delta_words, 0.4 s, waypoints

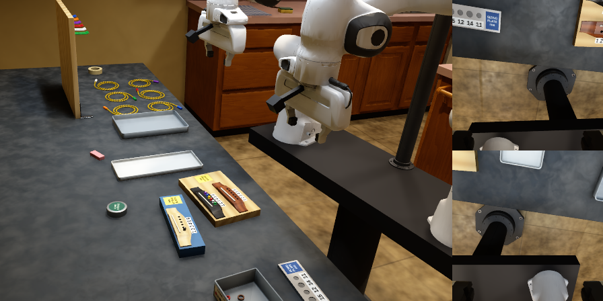R 7 367 1331, 0 100 0, -56 0 83, 80. L 203 386 899, -1 100 0, -52 0 85, 80. Camera 693, 4 45 89, 100 -8 0

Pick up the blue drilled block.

R right 0 L left 52 down 48 near 1 tipnear 1 cw 22 tipleft 2
